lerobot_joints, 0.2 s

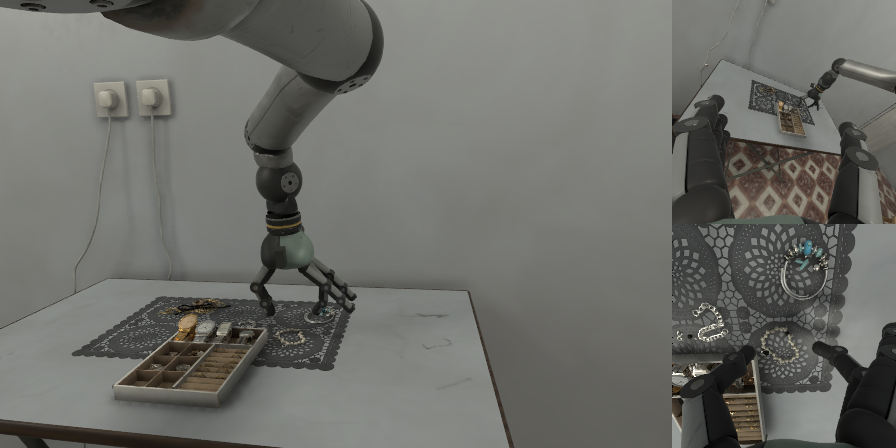R joints 88 57 -112 55 -67 7 -138, 563 -601 51, 4 -9 -99, -65 -76 4, 66, tips 0 -43 142, 23 103 129, 0 40 143, -23 103 129. L joints 110 57 -131 138 14 -17 -163, 487 0 327, 49 -84 -23, -74 -54 40, 126, tips 0 76 145, 23 -74 147, 0 -74 147, -23 -74 147. Torso joints 702. Camera -135 -221 359, 81 -55 -19, -57 -82 -3
{"right_j1.pos": 88.4, "right_j2.pos": 57.3, "right_j3.pos": -112.1, "right_j4.pos": 55.4, "right_j5.pos": -67.2, "right_j6.pos": 6.9, "right_j7.pos": -138.5, "right_grip.pos": 52, "right_thumb_x.pos": 0.0, "right_thumb_y.pos": -43.0, "right_thumb_z.pos": 142.2, "right_index_x.pos": 23.0, "right_index_y.pos": 102.6, "right_index_z.pos": 128.9, "right_middle_x.pos": 0.0, "right_middle_y.pos": 40.3, "right_middle_z.pos": 143.3, "right_ring_x.pos": -23.0, "right_ring_y.pos": 102.5, "right_ring_z.pos": 128.9, "left_j1.pos": 109.7, "left_j2.pos": 57.0, "left_j3.pos": -131.4, "left_j4.pos": 137.7, "left_j5.pos": 13.7, "left_j6.pos": -16.7, "left_j7.pos": -162.9, "left_grip.pos": 100, "left_thumb_x.pos": 0.0, "left_thumb_y.pos": 75.8, "left_thumb_z.pos": 144.9, "left_index_x.pos": 23.0, "left_index_y.pos": -74.1, "left_index_z.pos": 146.5, "left_middle_x.pos": 0.0, "left_middle_y.pos": -74.1, "left_middle_z.pos": 146.5, "left_ring_x.pos": -23.0, "left_ring_y.pos": -74.1, "left_ring_z.pos": 146.5, "t1.pos": 701.6}

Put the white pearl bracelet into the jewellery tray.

{"right_j1.pos": 86.8, "right_j2.pos": 55.1, "right_j3.pos": -111.6, "right_j4.pos": 51.3, "right_j5.pos": -67.7, "right_j6.pos": 8.6, "right_j7.pos": -135.5, "right_grip.pos": 39, "right_thumb_x.pos": 0.0, "right_thumb_y.pos": -33.0, "right_thumb_z.pos": 129.2, "right_index_x.pos": 23.0, "right_index_y.pos": 102.7, "right_index_z.pos": 128.7, "right_middle_x.pos": 0.0, "right_middle_y.pos": 31.3, "right_middle_z.pos": 131.3, "right_ring_x.pos": -23.0, "right_ring_y.pos": 102.6, "right_ring_z.pos": 128.8, "left_j1.pos": 109.7, "left_j2.pos": 57.0, "left_j3.pos": -131.4, "left_j4.pos": 137.7, "left_j5.pos": 13.7, "left_j6.pos": -16.6, "left_j7.pos": -162.9, "left_grip.pos": 100, "left_thumb_x.pos": 0.0, "left_thumb_y.pos": 75.8, "left_thumb_z.pos": 144.9, "left_index_x.pos": 23.0, "left_index_y.pos": -74.1, "left_index_z.pos": 146.5, "left_middle_x.pos": 0.0, "left_middle_y.pos": -74.1, "left_middle_z.pos": 146.5, "left_ring_x.pos": -23.0, "left_ring_y.pos": -74.1, "left_ring_z.pos": 146.5, "t1.pos": 701.6}
